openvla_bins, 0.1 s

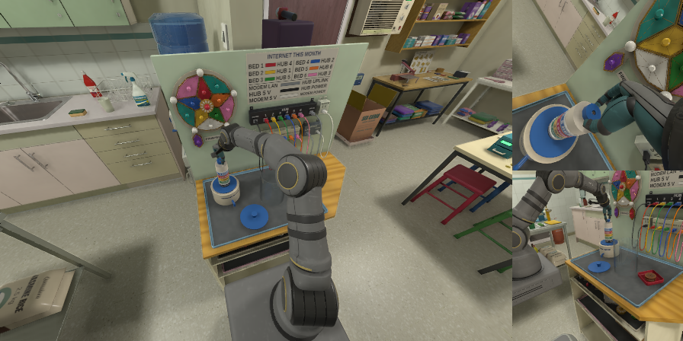R -162 -47 776, -2 71 70, -61 -57 56, 15, tips 13 20 104, 13 58 106, 5 38 53. Base. Head -18 44. Camera 766, 0 -72 -69

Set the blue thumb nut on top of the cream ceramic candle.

127 129 128 128 159 159 3 128 128 128 128 128 128 128 128 128 128 128 128 128 128
